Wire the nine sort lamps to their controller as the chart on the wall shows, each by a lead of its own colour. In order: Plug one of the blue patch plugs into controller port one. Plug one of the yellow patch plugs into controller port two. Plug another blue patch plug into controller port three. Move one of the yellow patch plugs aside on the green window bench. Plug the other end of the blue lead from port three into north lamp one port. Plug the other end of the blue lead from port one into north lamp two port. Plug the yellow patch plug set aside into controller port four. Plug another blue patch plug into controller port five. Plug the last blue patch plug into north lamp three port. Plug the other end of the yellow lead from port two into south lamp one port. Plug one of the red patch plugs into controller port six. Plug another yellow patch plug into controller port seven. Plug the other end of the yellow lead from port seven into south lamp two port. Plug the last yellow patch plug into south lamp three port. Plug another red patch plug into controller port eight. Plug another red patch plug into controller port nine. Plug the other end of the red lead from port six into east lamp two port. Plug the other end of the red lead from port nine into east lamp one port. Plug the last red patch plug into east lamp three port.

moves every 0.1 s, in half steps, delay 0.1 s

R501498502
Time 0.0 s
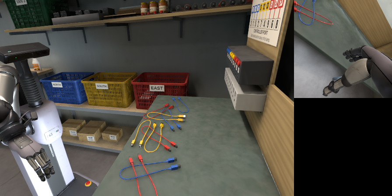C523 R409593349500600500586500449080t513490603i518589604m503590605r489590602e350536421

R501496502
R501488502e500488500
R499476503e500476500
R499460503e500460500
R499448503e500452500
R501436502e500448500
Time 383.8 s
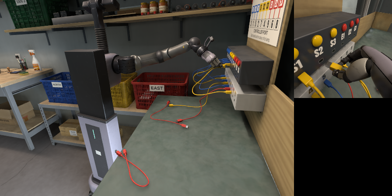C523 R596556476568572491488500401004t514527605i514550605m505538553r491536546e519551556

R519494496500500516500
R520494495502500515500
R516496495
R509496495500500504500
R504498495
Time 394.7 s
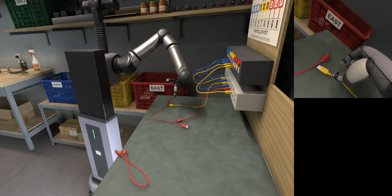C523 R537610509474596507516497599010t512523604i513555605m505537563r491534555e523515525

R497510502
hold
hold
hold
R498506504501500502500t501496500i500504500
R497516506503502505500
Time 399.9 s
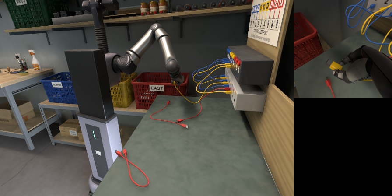C523 R539586512470569565594533509004t515528604i513550605m506538552r491536547e512506536

R507454465483560522500t501510497i502489496e468502556
R507452461483562519500e471510557
R509452460481562518500
R509452460480562514500
R509450457477562512500
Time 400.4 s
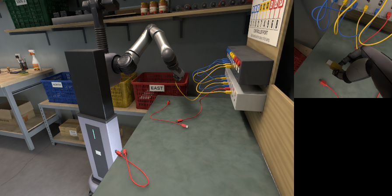C523 R541576504489575565582544463004t515527604i513550605m506538552r491536547e506508548

R509448457476562507500e479530554
R509446457475562505500e483538554
R509446457477560500500e488544554
R509446457474560495500
R509446457475560489500
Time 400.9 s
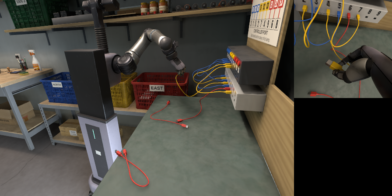C523 R545565494514585550555536425004t515527604i513550605m506538552r491536547e502515559

R509446457475560485500t501512496i502488495
R509446457475560482500t501510497i502489496
R509448457476558479500e504558530
R508448458478558474500e508562525
R511450459480556470500e512562521
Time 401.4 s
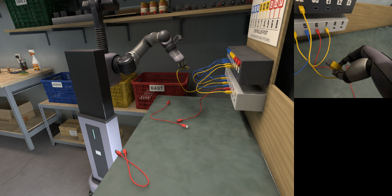C523 R548554483541588523520515403004t515527604i514550605m506538552r491536547e501526566

R519456461484550470500e518554510
R532462460486544473500
R554474458491534480500
R573484459494524485500
R594496458t501513496i502487495e554514458
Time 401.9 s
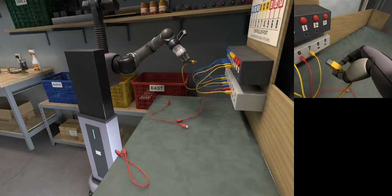C523 R557547474560580499492505400004t515527604i514550605m506538552r491536547e507534565

R605504461t501516494i502484493e559510446
R609512464t501519493i503481492e559510442
R606518467t501521491i503479490e552510443
R593526473t502523490i505477489e543514451
R581534480t502525489i505476488e536516458
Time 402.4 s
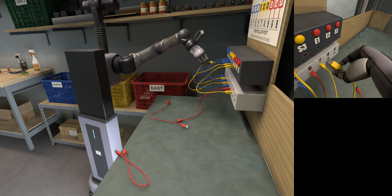C523 R580550466561579497490505401003t515528604i514550605m506538552r491536547e519537554

R566538486e527520468
R552536490t501524489e521520476
R535528493
R521520497t500517493i503482492
R511510498t499509497i502489496
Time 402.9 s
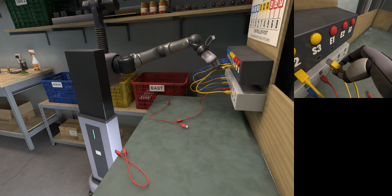C523 R591557464561579498490505401003t516528604i514550605m506538552r491536547e523540549

R503504501499500498500
Rt501510497
hold
hold
hold
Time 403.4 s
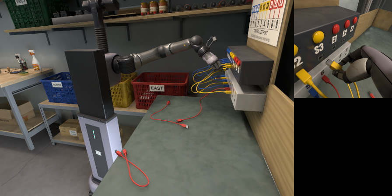C523 R591558464561579497490504401004t515527604i513550605m506538552r491536547e524541549

hold
hold
R506498499498498501500
R512498497497496502500
R520500495493494504500
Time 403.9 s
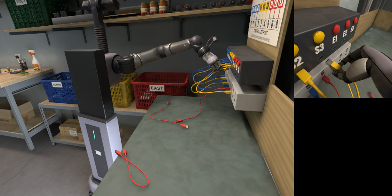C523 R593558464561579497491504400004t515527604i513550605m506538552r491536547e524541548

R519500493493492504500
R516500495
R511498496
R505498497
R502498496
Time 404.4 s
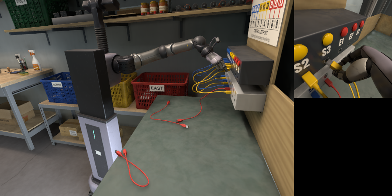C523 R596558463560580497494500400004t515527604i513550605m506538552r491536547e525541546

R498498497
R498498497
R498498497
R501496497500502500500
R502494503500512500500
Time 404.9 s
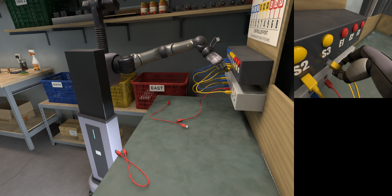C523 R596558462560580497494501400004t515527604i513550605m506538552r491536547e526541545

R503490510500524500500
R502488515500534500500e507534496
R502486515500538500500t502512496i502488496
R502490511500530500500t502515495i503486494
R503492505t502518494i503483493
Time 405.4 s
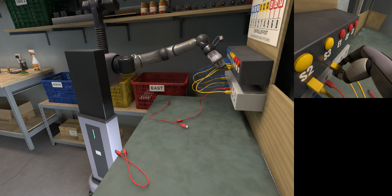C523 R597556464557580485473501404004t515527604i514550605m506538552r491536547e527546544

R502494503499508498500t502520492i503480491
R501496502t503522490i503478489
Rt503525489i504476488
hold
R500498500500498500500
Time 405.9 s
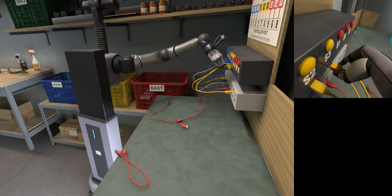C523 R597556464557580482469500405003t514528604i513549605m506538552r491536547e527547544

hold
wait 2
Rt505532483i507469481
Rt505534481i508468479
R500500500t505535480i508466478
hold
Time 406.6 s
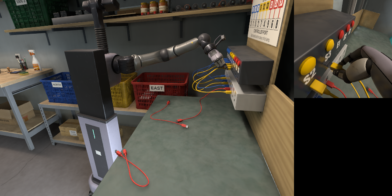C523 R597556464557580482470500405003t514529604i513549604m506538552r491536547e527546544

hold
R500500500
R502500499
R506502499
R510500497
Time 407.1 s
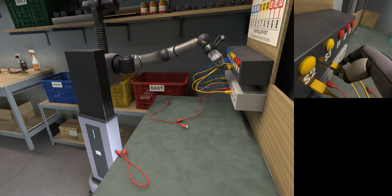C523 R598556464557580482470500405002t514529604i513549604m506538552r491536547e527547544

R511500496
R510500497
hold
hold
R505502501
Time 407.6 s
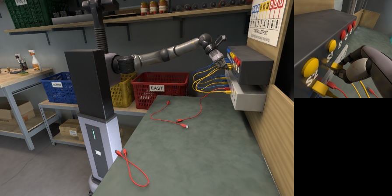C523 R599556463557580482470500405002t513529604i513550605m506538552r491536547e528546543

R508502502
R513502502
R516502500
R522504498
R525504499
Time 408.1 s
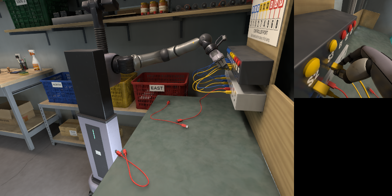C523 R599556463557580482470500405002t513529603i513550605m506538552r491536547e528546541

R527506498t508534481
R528506500
hold
Rt507534480
hold
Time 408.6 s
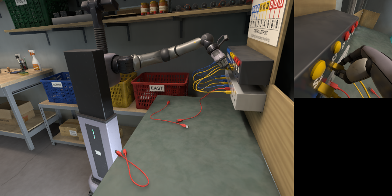C523 R601556463557580482469500405002t511530603i513550605m506538552r491536547e529546540

hold
hold
R516506500
Rt505518493i504480492
R514506501t501500500i500499500
R510504501t500498500i500501500
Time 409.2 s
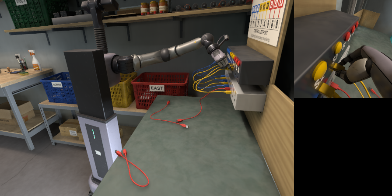C523 R602556463557580482469500405003t508530603i513552605m506538552r491536547e529546540

R503502501t501497500i500502500
R491496501t500496500i500502499
R484492505
R472484507
R460476512t501498500m500499502r500499502e488498526
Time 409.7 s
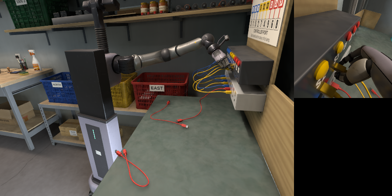C523 R601556463557580483470500405008t509526603i513555605m506538552r491536547e528546541

R439470518t502498501m500499505r500499504e480496540
R416464527t503498501m500500506r500498505e468494556
R395464534m500500504r500498505e456492570
R377468540t502499501r500499504e449498574
R369476543501502502500m499500502r500500503
